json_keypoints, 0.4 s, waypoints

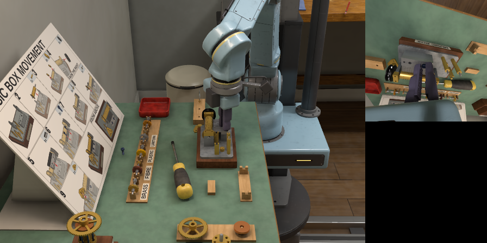R 521 -136 67, 0 0 -100, 90 43 0, 8. Base. Camera 1441 -172 641, -85 -6 -52, -5 100 -4
{"arm": {"points": [520.6, -135.8, 187.3, 508.1, -142.1, 67.3, 533.0, -130.2, 67.3]}, "base": [0.0, 0.0, 0.000]}

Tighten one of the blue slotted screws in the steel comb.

{"arm": {"points": [521.2, -138.8, 188.3, 511.5, -134.8, 68.3, 529.9, -142.7, 68.2]}}
